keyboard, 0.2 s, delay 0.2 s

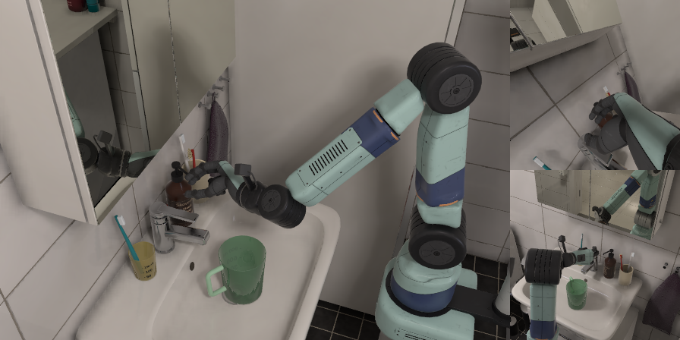R -137 803 910, -91 42 7, 2 -13 99, 26, tips 15 26 125, 24 67 125, 6 67 125, -10 40 66, -21 39 60. Camera 1015, 0 64 77, 100 0 0

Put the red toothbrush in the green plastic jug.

> d14 f4 w42 q1
